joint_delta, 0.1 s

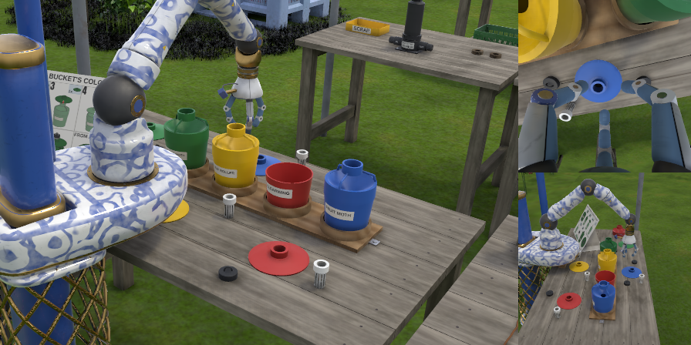R joints -19 43 -1 89 1 47 -43, 553 163 136, 0 0 -100, 48 88 0, 55, tips 0 -36 147, 31 18 146, -31 18 146. Torso joints 581. Base. Camera -604 -1228 875, 59 67 -44, 77 -64 4

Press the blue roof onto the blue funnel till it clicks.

R523576502438498479480501t500500500i500500500m500500500 B500500500
